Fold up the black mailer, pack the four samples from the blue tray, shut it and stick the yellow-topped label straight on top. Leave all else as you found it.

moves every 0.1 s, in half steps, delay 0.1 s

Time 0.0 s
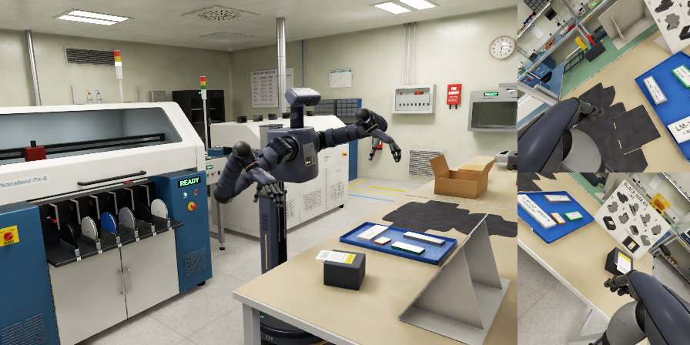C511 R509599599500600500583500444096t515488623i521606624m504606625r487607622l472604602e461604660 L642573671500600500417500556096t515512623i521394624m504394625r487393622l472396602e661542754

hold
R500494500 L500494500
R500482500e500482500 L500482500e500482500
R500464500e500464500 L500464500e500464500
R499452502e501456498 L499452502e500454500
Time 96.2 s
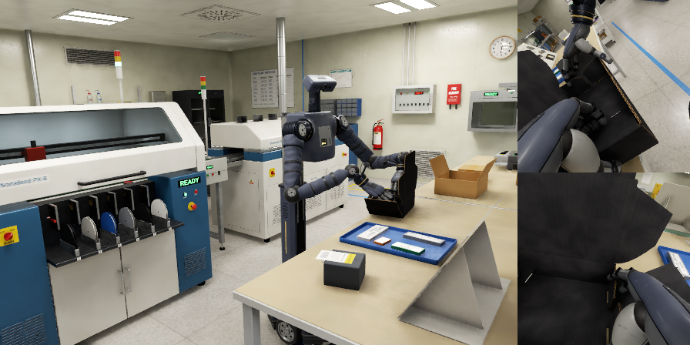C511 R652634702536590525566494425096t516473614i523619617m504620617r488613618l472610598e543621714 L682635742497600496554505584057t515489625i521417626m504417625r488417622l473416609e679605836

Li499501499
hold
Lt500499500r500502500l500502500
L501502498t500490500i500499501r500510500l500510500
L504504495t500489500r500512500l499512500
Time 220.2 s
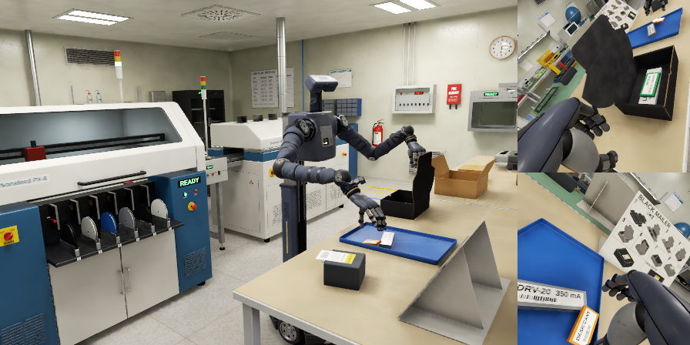C511 R609627600511599487561483423083t515498624i521595626m504595625r487596622l472597606e528581677 L717600767501599486490514599030t515476624i521431625m504430625r488431622l472428609e685595858

R501526498499498502500
R502552496499498506500
R503558497499498506500
R503546499498498504500
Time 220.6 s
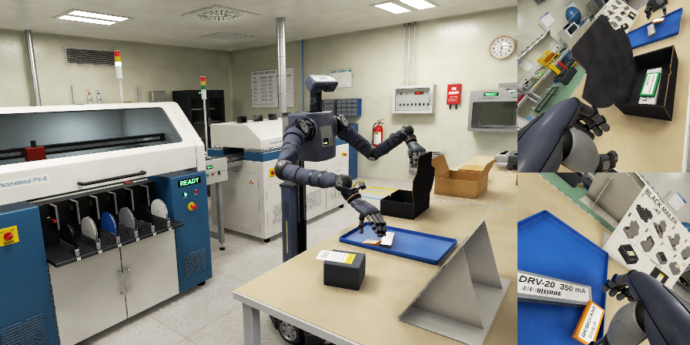C511 R609634599508599487563485424083t515498624i521595626m504595625r487596622l472597606e530583677 L717600767501599486490514599030t515476624i521431625m504430625r488431622l472428609e685595858

R500536500
R500528500
R500516500
hold
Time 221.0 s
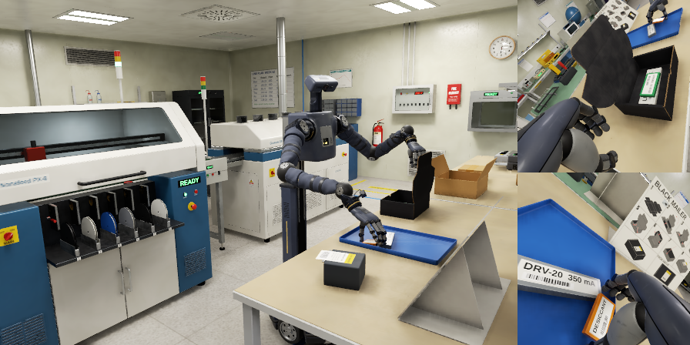C511 R610641599507599486563485424083t515498624i521595626m504595625r487596622l472597606e533586678 L717600767501599486490514599030t515476624i521431625m504430625r488431622l472428609e685595858

Rt500501500
hold
Rt501504500i500497500m500495501r500496500
Rt500505500i500496500m500494500r500495500l501499501
R500504500500500500500t500506500i500496500m500495500r500495500
Rt500506500i500496500m500495500r500495500l500497501
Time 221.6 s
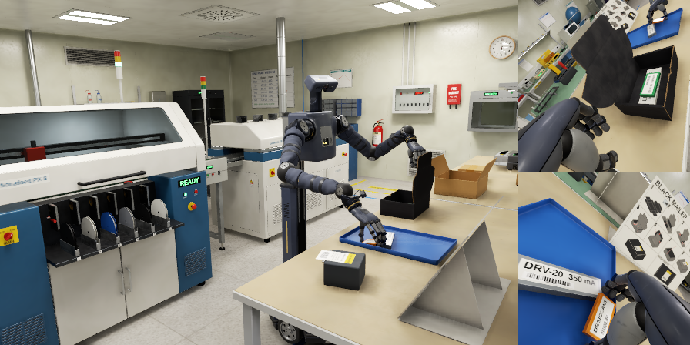C511 R609641599507599486563485424077t515500624i521593626m504591625r487592622l472597606e533587678 L717600767501599486490514599030t515476624i521431625m504430625r488431622l472428609e685595858

Rt500506500i500496500m500495500r500495500l500495502
Rt500506500i500495500m500495500r500495500l500494501
Rt500506500i500495500m500495500r500495500l500495501
Rt500506500i500495500m500495500r500495500l500496500
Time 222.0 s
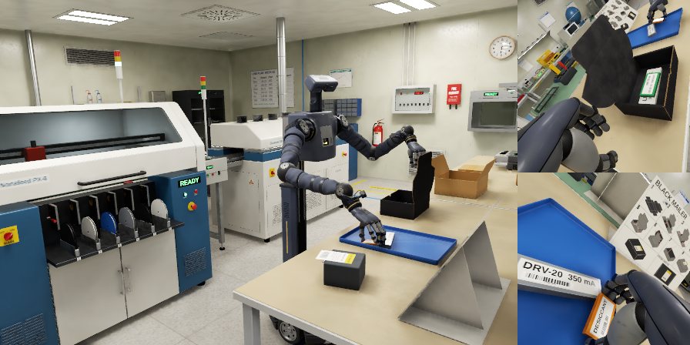C511 R609642599507599486563485424067t515505624i521590625m504585625r487586622l473589609e533587678 L717600767501599486490514599030t515476624i521431625m504430625r488431622l472428609e685595858

Rt501500500i500495500m500501500r500495500l500495500
R499502502i500494500m500501500r501500500
Ri500494500r500501500l500496500
Rt500501500i500494500l500496500
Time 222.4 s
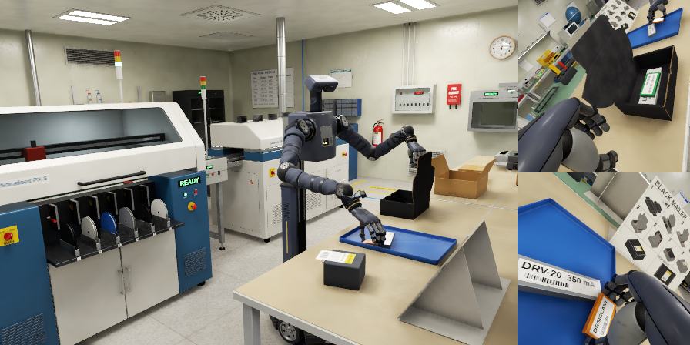C511 R610641599507599486563485424065t515506624i521586625m504585625r487583622l473582609e533587678 L717600767501599486490514599030t515476624i521431625m504430625r488431622l472428609e685595858

Ri500494500l500496500
Rl500496500
Rt500508500i500497500m500498500r500499500l500502500
Rt500515500i500494500m500496500
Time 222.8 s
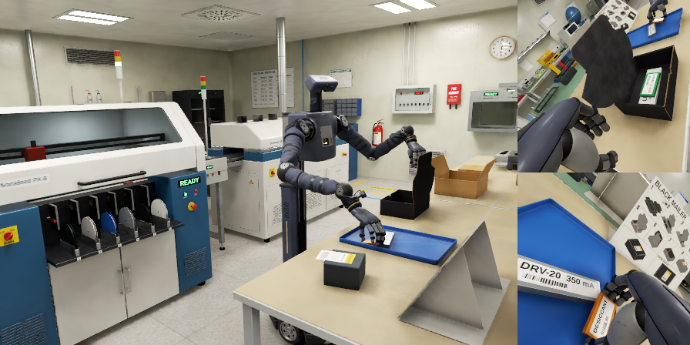C511 R610641599507599486563485424064t515505624i521583625m504585625r487584622l473577609e533587679 L717600767501599486490514599030t515476624i521431625m504430625r488431622l472428609e685595858

R500500500t501521499i500491500m500495499r500498500
R501484503t501519499i500490500r500497500
R503466503i500488499m500494499
R507450509t500518498
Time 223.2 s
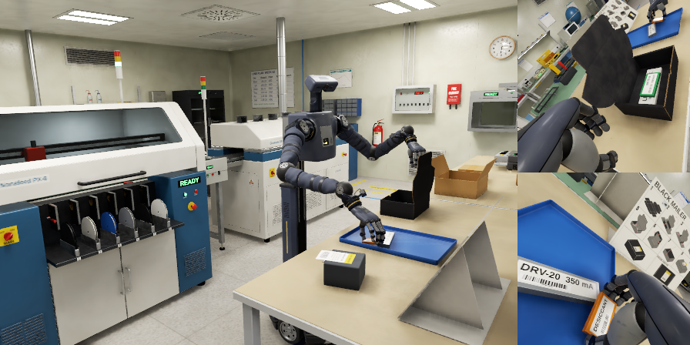C511 R610639599507599486563485424060t516509624i521584626m504584625r487583622l473580609e533586678 L717600767501599486490514599030t515476624i521431625m504430625r488431622l472428609e685595858

R509442519e482476492
R511440524
R510446524
R506468516
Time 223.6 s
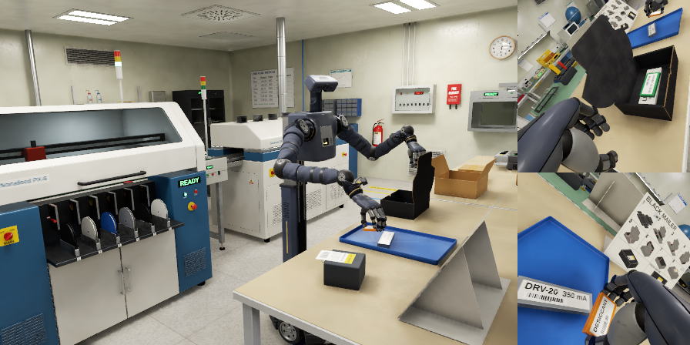C511 R612627604507599486563485424060t516508624i521583625m504584625r487583622l473580609e529582677 L717600767501599486490514599030t515476624i521431625m504430625r488431622l472428609e685595858

hold
hold
hold
R524492547501498503500
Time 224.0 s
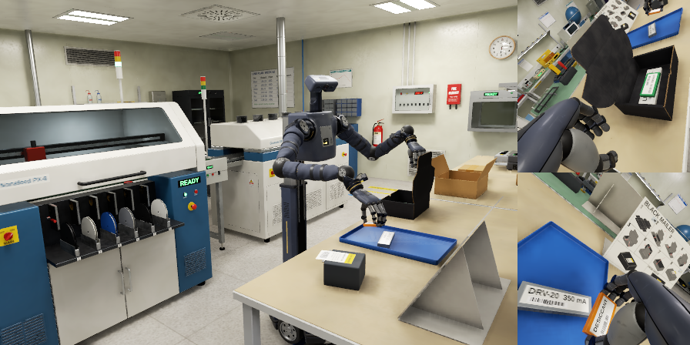C511 R612625605507599486563485424060t516508624i521583625m504584625r487583622l473580609e528581677 L717600767501599486490514599030t515476624i521431625m504430625r488431622l472428609e685595858

R547486594502494505500
R555484610501494507500
R555484610499494506500
R553486610502494505500
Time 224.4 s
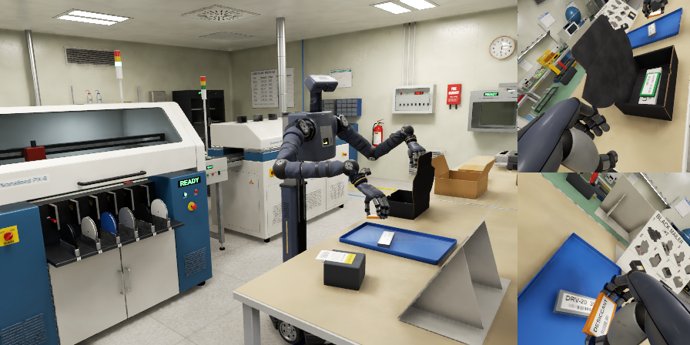C511 R622622624504599487566488426060t516508624i521583625m504584625r487583622l473580609e528582678 L717600767501599486490514599030t515476624i521431625m504430625r488431622l472428609e685595858

R554488608502494505500
R555486606501492507500
R554484608501492507500
R556486609502494505500e561522504
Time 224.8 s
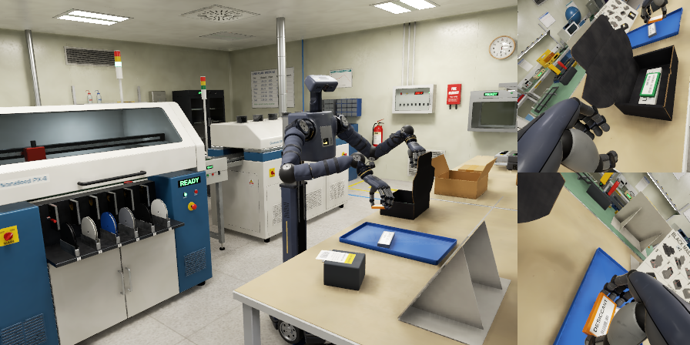C511 R633619648500599488570491430060t516508624i521583625m504584625r487583622l473580609e535588679 L717600767501599486490514599030t515476624i521431625m504430625r488431622l472428609e685595858

R558488605502494505500
R562490600502494505500
R568494596502494505500
R574498592502494505500
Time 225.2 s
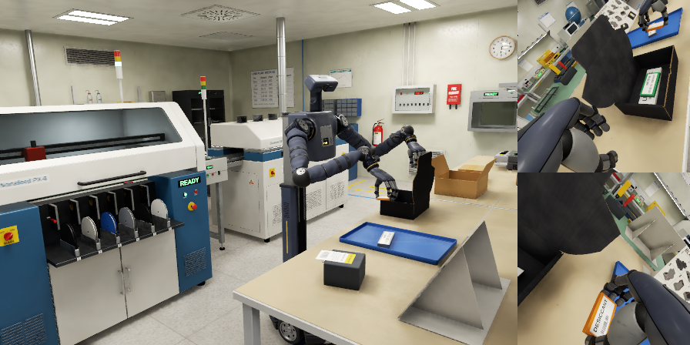C511 R646616671497599489574494433060t516508624i521583625m504584625r487583622l473580609e551593681 L717600767501599486490514599030t515476624i521431625m504430625r488431622l472428609e685595858

R577500589502494505500
R578500587500494504500
R578500587500494504500e598502535
R578502587500496504500e596496541
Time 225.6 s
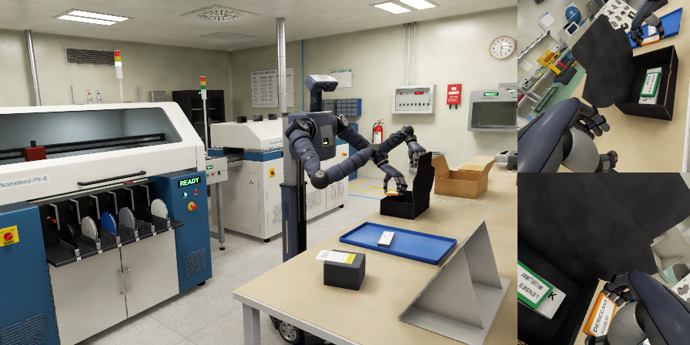C511 R663616690494599489577498436060t516508624i521583625m504584625r487583622l473580609e573598687 L717600767501599486490514599030t515476624i521431625m504430625r488431622l472428609e685595858

R577504585500496504500e591496547
R572514576501494503500e577498550
R561530565501496503500e558502547
R542548540
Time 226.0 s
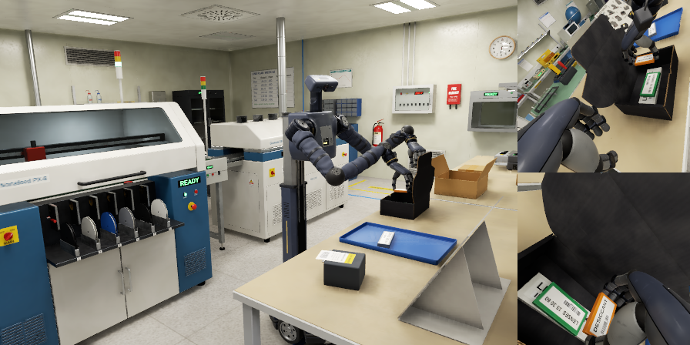C511 R680619708490599489579501439060t516508624i521583625m504584625r487583622l473580609e592597697 L717600767501599486490514599030t515476624i521431625m504430625r488431622l472428609e685595858

R523562516
R512568503501498498500
R506562501
R503548499
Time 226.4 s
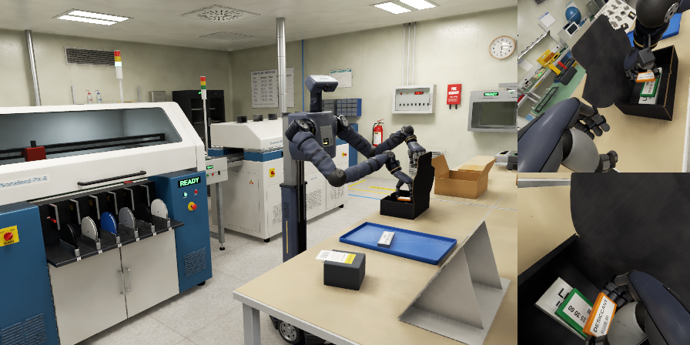C511 R685632712490599489579502439060t516508624i521583625m504584625r487583622l473580609e596600704 L717600767501599486490514599030t515476624i521431625m504430625r488431622l472428609e685595858

R500530500
R500516500
hold
hold
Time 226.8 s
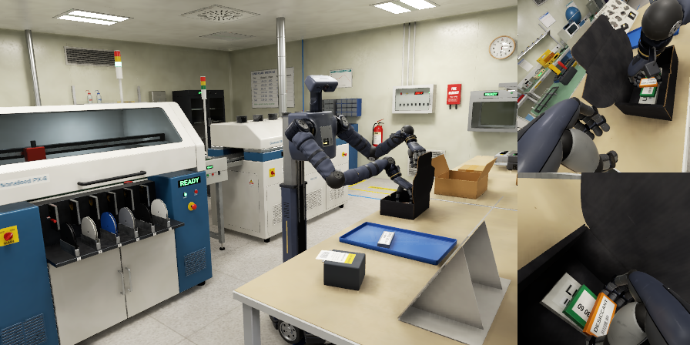C511 R685638712490599489580501439060t515508624i521583625m504584625r487583622l473580609e595602705 L717600767501599486490514599030t515476624i521431625m504430625r488431622l472428609e685595858

hold
Rt500514499i499492499m500496499r501498500
Rt500505500i500497500m500499500r500499500
Rt500499500i500501500m500501500r500501500l500501500
Rt500498500i500502500m500502500r500502500l500503500
Rt500497500i500503500m500504500r500504500l500504500
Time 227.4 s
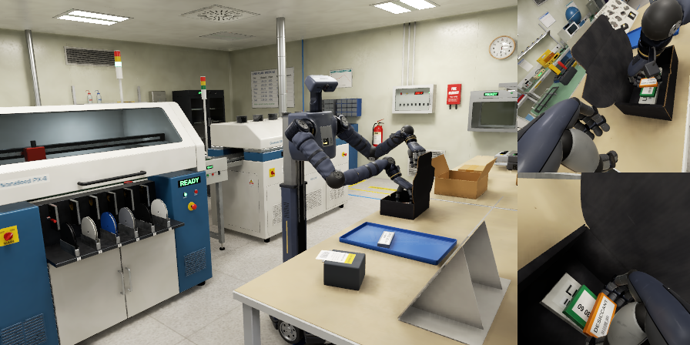C511 R685638712490599490580501439062t515507624i521584625m504584625r487583622l473580609e595602705 L717600767501599486490514599030t515476624i521431625m504430625r488431622l472428609e685595858

Rt500496500i500504500m500505500r500505500l500505500
Rt500497500i500505500r500506500l500509499
Rt500499500
hold
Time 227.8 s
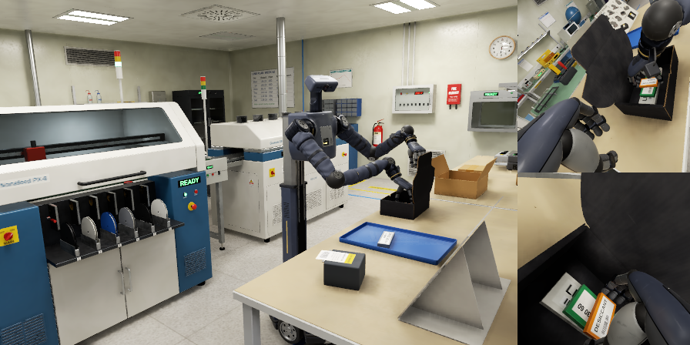C511 R685638712490599489580501439071t515503624i521589625m504589625r487589622l473588609e594602705 L717600767501599486490514599030t515476624i521431625m504430625r488431622l472428609e685595858

hold
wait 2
R500494500
R497472501501502498500
R496446500503502497500
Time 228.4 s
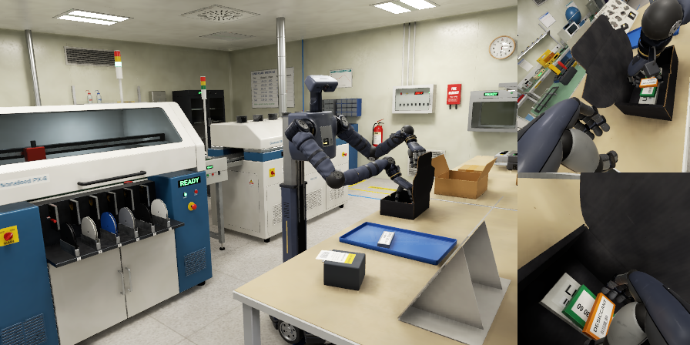C511 R685637712491599490579501439072t515503624i521590625m504590625r487591622l473592608e594602705 L717600767501599486490514599030t515476624i521431625m504430625r488431622l472428609e685595858

R483428493507502494500e493482475
R468422482509502493500e478484465
R447432456510502491500e456492455
R430450433509500493500e431498447
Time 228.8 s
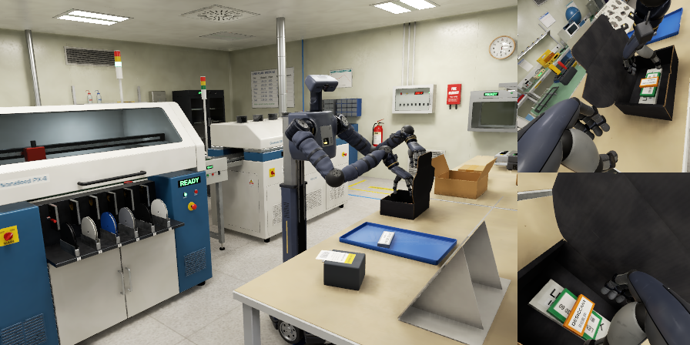C511 R681621709496600495579500438072t515503624i521590625m504590625r487591622l473592608e593599700 L717600767501599486490514599030t515476624i521431625m504430625r488431622l472428609e685595858

R420472416508498497500e413496444
R417490408504496500500
R417496404503496499500
R417496404503496499500
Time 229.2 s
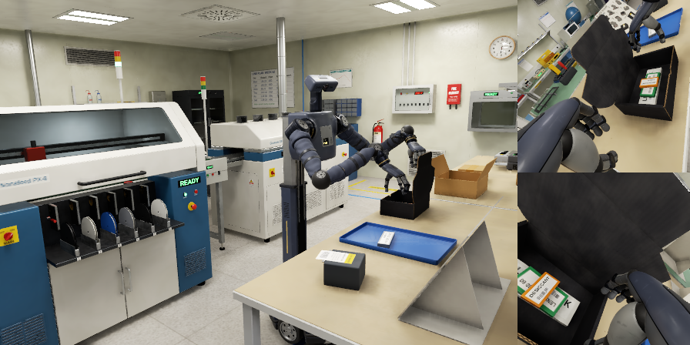C511 R663616691499600499580501440072t515503624i521590625m504590625r487591622l473592608e574599689 L717600767501599486490514599030t515476624i521431625m504430625r488431622l472428609e685595858

R420498401500494500500
R426502399500494500500
R435506392502494501500
R447512384502492501500
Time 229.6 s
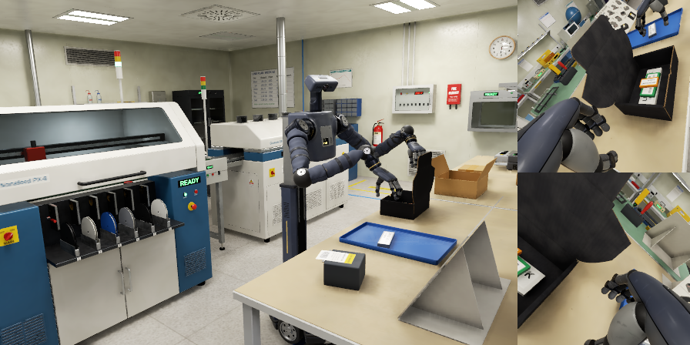C511 R646616669499600500582501443072t515503624i521590625m504590625r487591622l473592608e552594681 L717600767501599486490514599030t515476624i521431625m504430625r488431622l472428609e685595858

R459516381500492500500
R464516380498492499500
R465516379499492497500
R464518380500492500500
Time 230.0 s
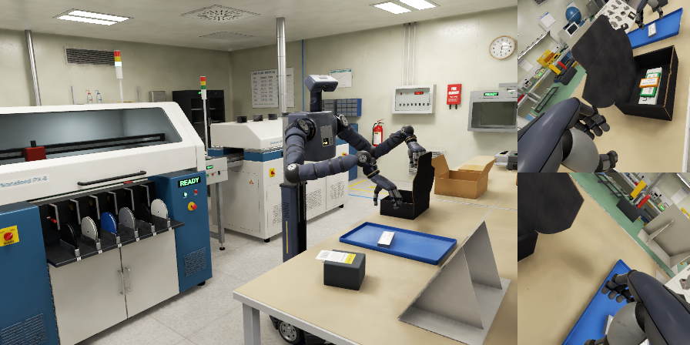C511 R637619642499600501586501449072t515503624i521590625m504590625r487591622l473592608e542588677 L717600767501599486490514599030t515476624i521431625m504430625r488431622l472428609e685595858

R464518380500490500500
R467520384498490499500
R474532408498494499500
R481542438498496499500
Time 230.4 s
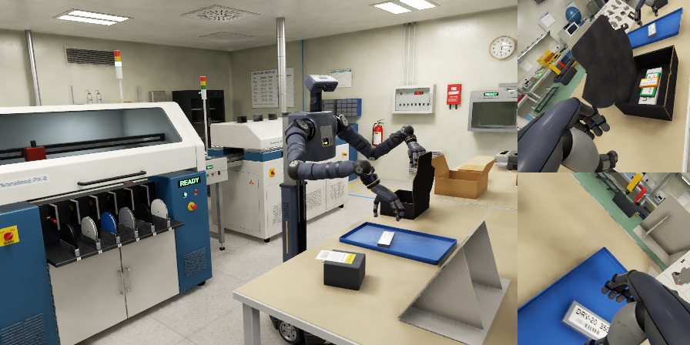C511 R629624616499600501589501455072t515503624i521590625m504590625r487591622l473592608e545584675 L717600767501599486490514599030t515476624i521431625m504430625r488431622l472428609e685595858

R491530470
R497510492
hold
R502500501
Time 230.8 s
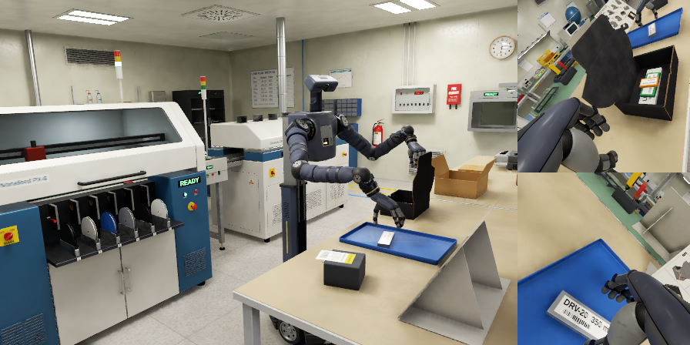C511 R628629611500600501590501456072t515503624i521590625m504590625r487591622l473592608e549584674 L717600767501599486490514599030t515476624i521431625m504430625r488431622l472428609e685595858

R502500501
R500506500t500505500i500495500m500496500r500496500l500496501
R496534498t500506500i500497500m500499500r500495500
R497562501t500504500i500497500m500497500r500498500
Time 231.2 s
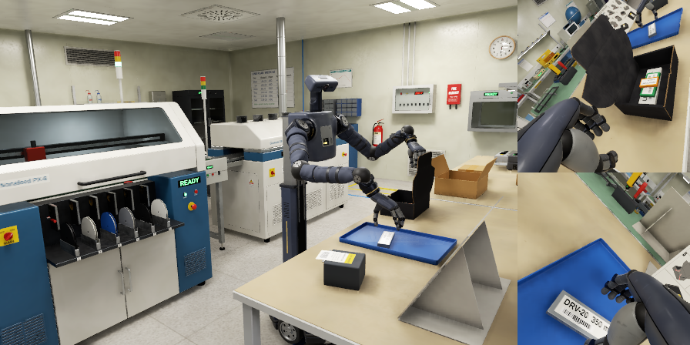C511 R628630610500600500590500456067t515505624i521588625m504588625r487589622l473589609e549584675 L717600767501599486490514599030t515476624i521431625m504430625r488431622l472428609e685595858

R497566501t500506500i500497500r500498500
R500550500t500511500i500493500m500496500
R500526500t500499500i500499500m500499500
Ri500502500
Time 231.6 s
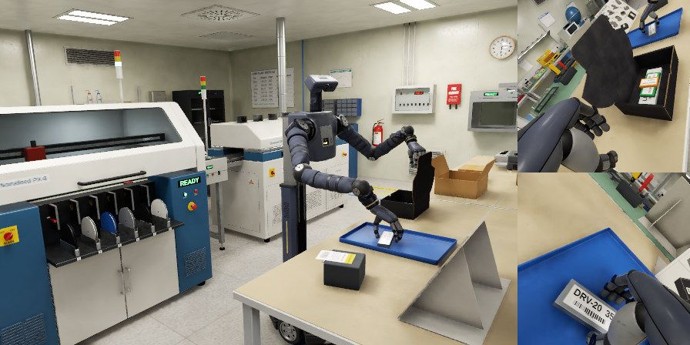C511 R627643610499600501590501456054t515514624i521582625m504585625r487586622l473588609e551588677 L717600767501599486490514599030t515476624i521431625m504430625r488431622l472428609e685595858

Rt500494500
hold
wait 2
Rt500506500i500495500m500495500r500495500l500495500
hold
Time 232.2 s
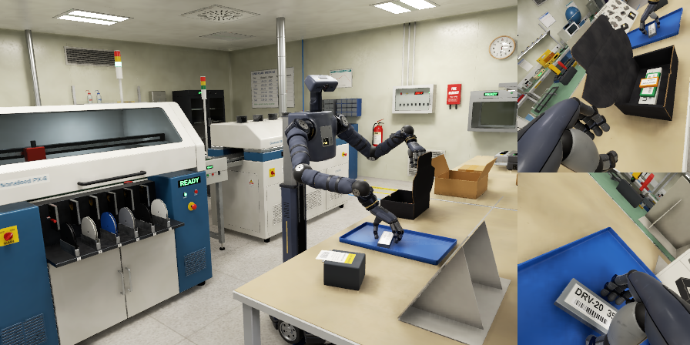C511 R627643611500600500590500456062t515509624i521585625m504585625r487586622l473588609e552588677 L717600767501599486490514599030t515476624i521431625m504430625r488431622l472428609e685595858

Ri500495500m500495500r500495500l500496500
Rt500504500i500495500m500495500r500495500l500496500
Rt500504500i500495500m500495500r500495500l500496500
Rt500504500i500495500m500495500r500495500l500496500
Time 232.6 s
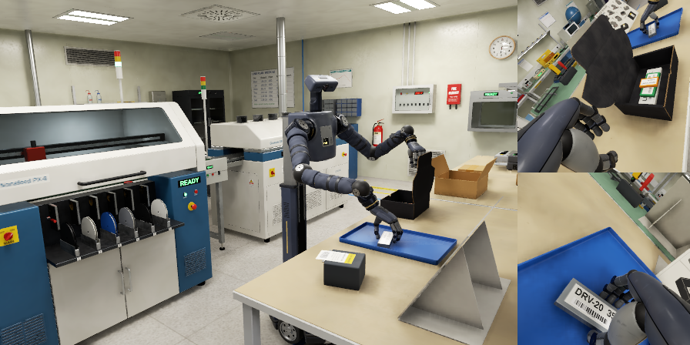C511 R627643611500600500590500456048t515515624i521578625m504578625r487578622l473581609e552588677 L717600767501599486490514599030t515476624i521431625m504430625r488431622l472428609e685595858

Rt500504500i500495500m500495500r500495500l500496500
Rt500504500i500499500m500495500r500494500l500496500
Rt500503500i500499500m500499500l500494500
Rt500511498i500495499m500499499r500498499
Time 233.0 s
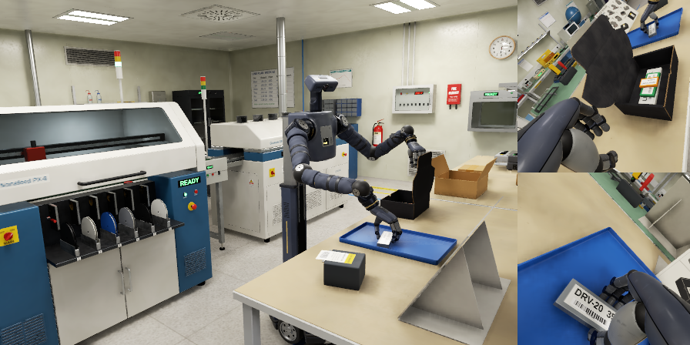C511 R627643611500600500590500456043t515517625i521575625m504574625r487573622l473575609e552588677 L717600767501599486490514599030t515476624i521431625m504430625r488431622l472428609e685595858

Rt501519496i500491498m500497498r500497499
Rt501521495i500490498m500496498
R501490503t501521496i500489498m500494499r501497499l500499500
R501470503t500520496
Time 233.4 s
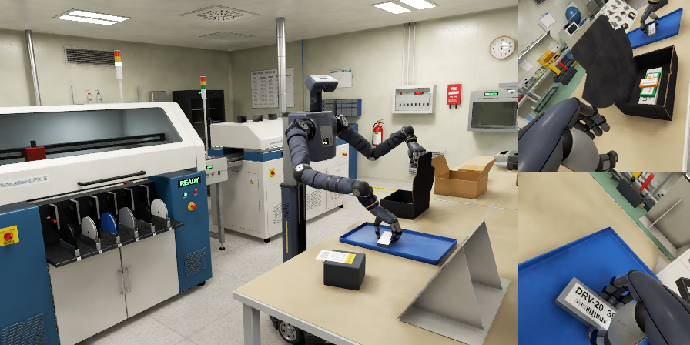C511 R627643611500600500590501456040t516519624i521574625m504574625r487573622l473572609e552588677 L717600767501599486490514599030t515476624i521431625m504430625r488431622l472428609e685595858

R503452508l500499500
R506444518e476482490
R504442526
R505442530
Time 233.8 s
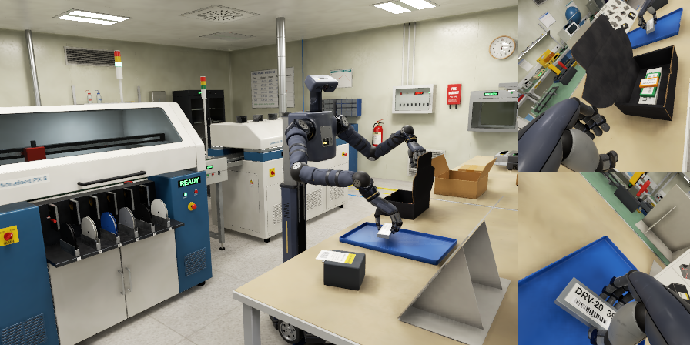C511 R628633613500600500590500456040t516519624i521574625m504574625r488573622l473571609e548586676 L717600767501599486490514599030t515476624i521431625m504430625r488431622l472428609e685595858

R505456524
R502480512
hold
hold
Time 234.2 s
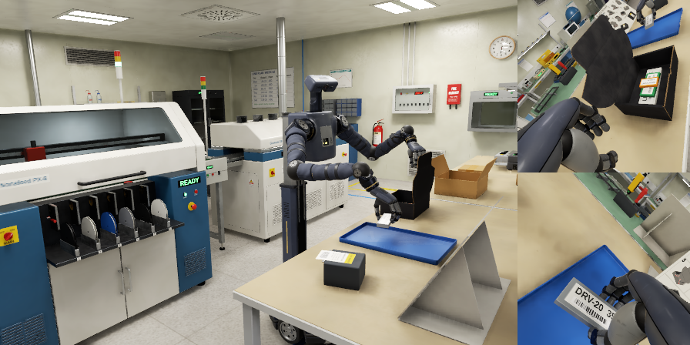C511 R629626617500600500590500456040t516519624i521574625m504574625r488573622l473571609e544584675 L717600767501599486490514599030t515476624i521431625m504430625r488431622l472428609e685595858

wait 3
R500498500
hold
R500498500
hold
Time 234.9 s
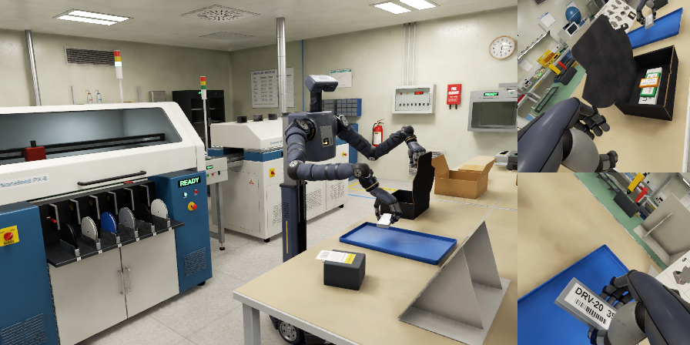C511 R629626617500600500590501456040t516519624i521574625m504574625r488573622l473571609e544584675 L717600767501599486490514599030t515476624i521431625m504430625r488431622l472428609e685595858

hold
R513488547500504500500
R524478593502508501500
R527476611502510501500
R528474612502510501500
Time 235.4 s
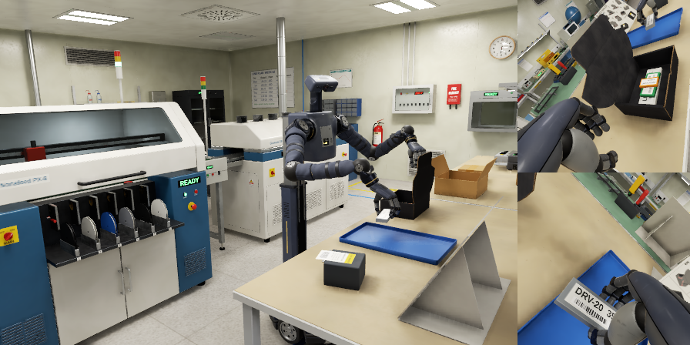C511 R632623630499600501588501452040t516519624i521574625m504574625r488573622l473571609e541585676 L717600767501599486490514599030t515476624i521431625m504430625r488431622l472428609e685595858

R529476610502508501500
R531478607502508501500t499520495r500498500
R533480605502508501500
R540480604502508501500
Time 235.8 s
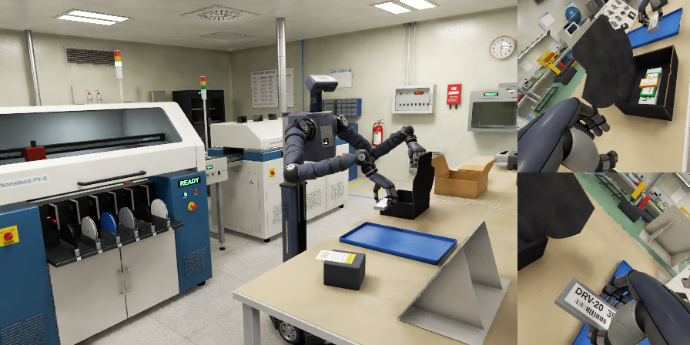C511 R639618654499600502584501446040t515519624i521574625m504574625r488574622l473571609e540588678 L717600767501599486490514599030t515476624i521431625m504430625r488431622l472428609e685595858

R551484600502506501500
R560492593502504501500
R565498586
R571498584500502500500
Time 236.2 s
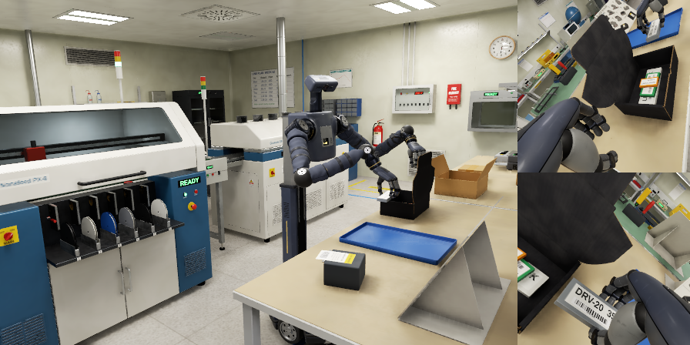C511 R650615676499600503582502443040t515519624i521574625m504574625r487574622l473571609e553594680 L717600767501599486490514599030t515476624i521431625m504430625r488431622l472428609e685595858

R571500583500502500500
R571500583503502499500
R573500583501502498500
R574500581500502500500e586502539
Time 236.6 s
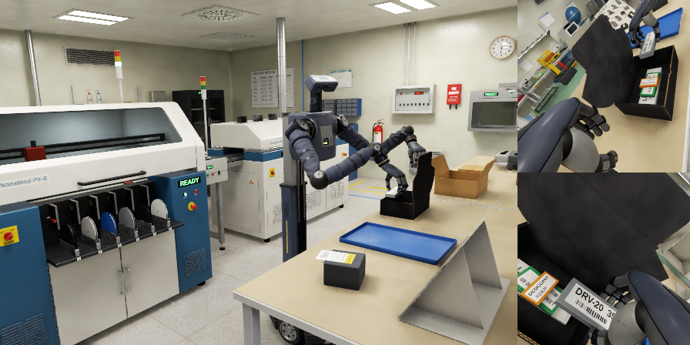C511 R666615694500600503581502441040t515519624i521574625m504574625r487574622l473571609e572598687 L717600767501599486490514599030t515476624i521431625m504430625r488431622l472428609e685595858

R571504578500502500500e580496541
R565512571500502500500
R548534551
R530554526
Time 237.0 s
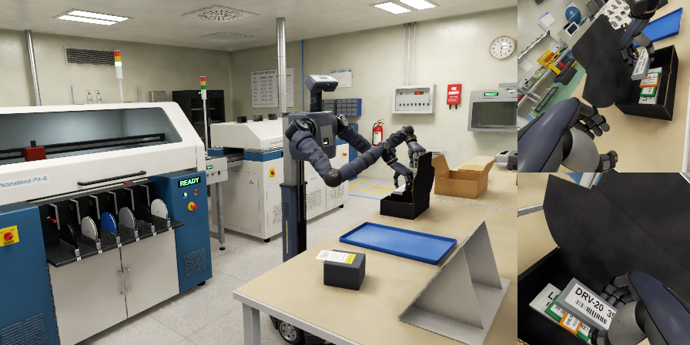C511 R682618710499600503580503440040t515519624i521574625m504574625r487574622l473571609e590598697 L717600767501599486490514599030t515476624i521431625m504430625r488431622l472428609e685595858

R514562508
R504558500
R501546498
R500530500
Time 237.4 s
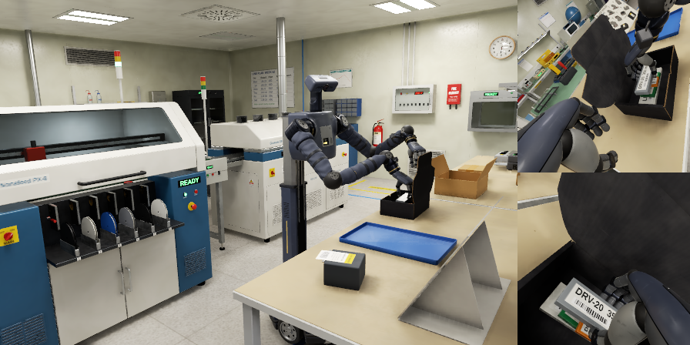C511 R685631712499600503580503440040t515519624i521574625m504574625r487574622l473571609e591602702 L717600767501599486490514599030t515476624i521431625m504430625r488431622l472428609e685595858

R500516500
hold
hold
hold
R499498502500502500500t500510498i499494499m501497499r500498500
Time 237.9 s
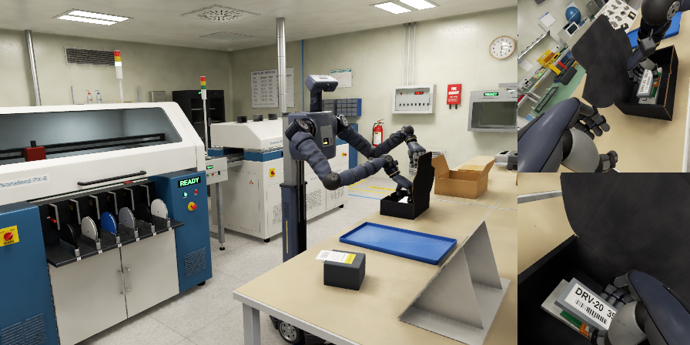C511 R685634712499600503580503440040t515519624i521574625m504574625r487574622l473571609e589603702 L717600767501599486490514599030t515476624i521431625m504430625r488431622l472428609e685595858

Rt501500500i500499500m500499500r500499500
Rt500499500i500502500m500502500r500502500l500502500
Rt500498500i500503500m500503500r500503500l500503500
Rt500497500i500504500m500504500r500505500l500505500
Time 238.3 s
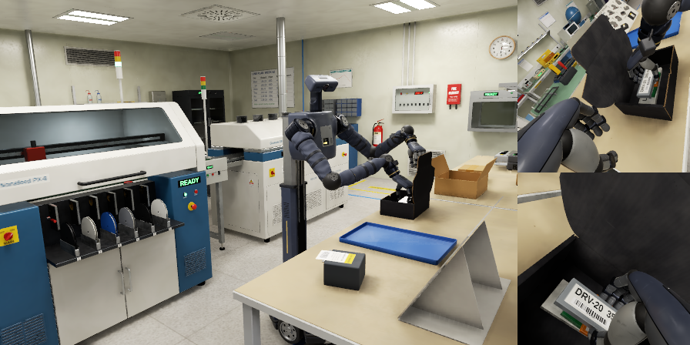C511 R685634712499600503579503439043t515517624i521575625m504575625r487574622l473571609e590603703 L717600767501599486490514599030t515476624i521431625m504430625r488431622l472428609e685595858

Rt500493500i500507500m500507500r500509500l500512500
R498500499
Rr500504499
Rl500503500
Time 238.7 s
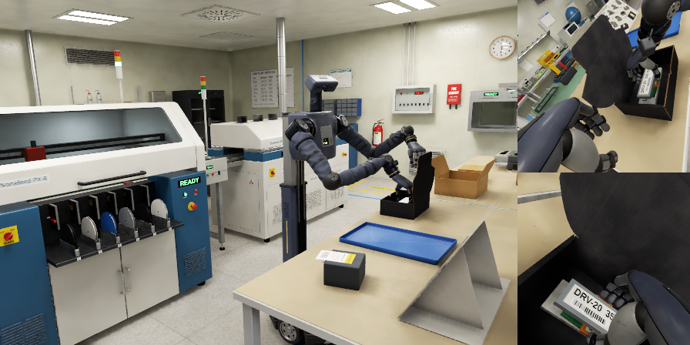C511 R685634712499600503579502439056t515511624i521582625m504582625r487583622l472583610e589603703 L717600767501599486490514599030t515476624i521431625m504430625r488431622l472428609e685595858

R500500500
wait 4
R500488500
R497470501
R497456503e508484486
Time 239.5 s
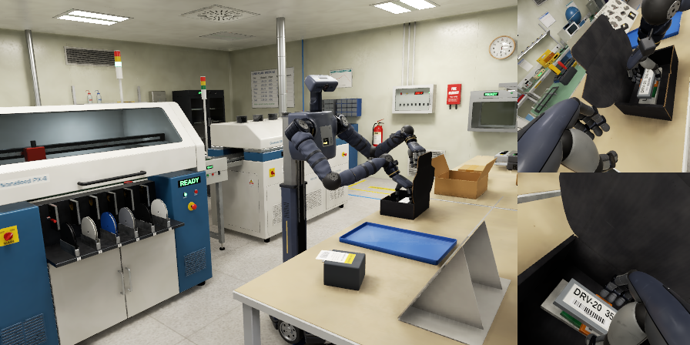C511 R685633712499600503579503439058t515510624i521583625m504583625r487584621l472586610e590603702 L717600767501599486490514599030t515476624i521431625m504430625r488431622l472428609e685595858

R495452502
R496464500
R498482499
hold
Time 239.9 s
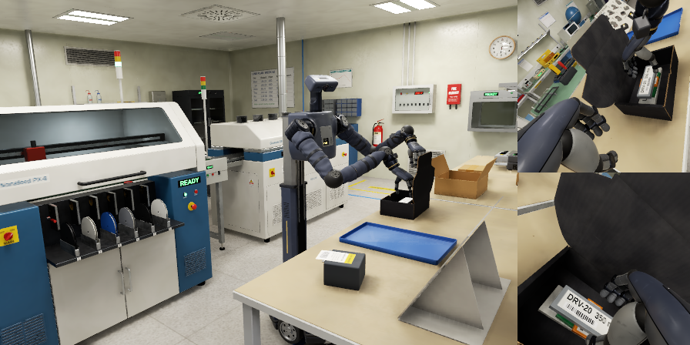C511 R684624713500600503579502439058t515510624i521583625m504583625r487584621l472586610e591600700 L717600767501599486490514599030t515476624i521431625m504430625r488431622l472428609e685595858

R501500503
hold
R491480496t500509500i500491500m500492500r500491500l500493500 L512496483498488510500t500497499m500501499r499502500l500502500
R476444490501500498500t500513500i500488500m500488500r500488500l500489500 L530488454492466529500t501490498i500504499m500503499
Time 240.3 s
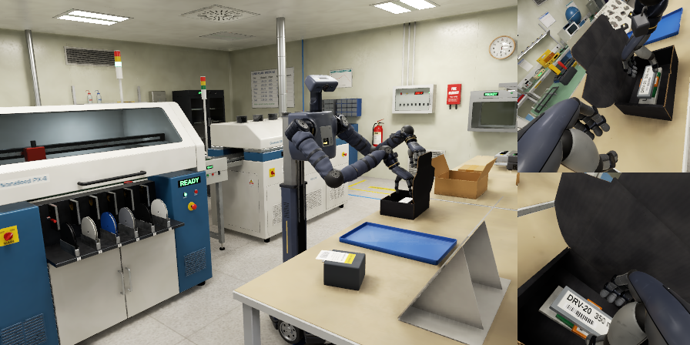C511 R684623713499600503579503439058t515510624i521583625m504583625r487584621l472586610e592600700 L717600767501599486490514599030t515476624i521431625m504430625r488431622l472428609e685595858

R459430468504500495500t500512500i500488500m500488500r500488500l500490499 L542484433489452541500t500497500i500501500m500501500r500501500
R440444436510500491500t500509500i500495500m500495500r500495500l500491499 L545482426489448545500t500490498i500504500m500503500
R426462414515502489500t500502500i500495500m500496500r500495500l500495500 L545482426489446545500t499504501i500499501m500501501
R422472408518502488500t500502500i500497500 L543482429488446545500
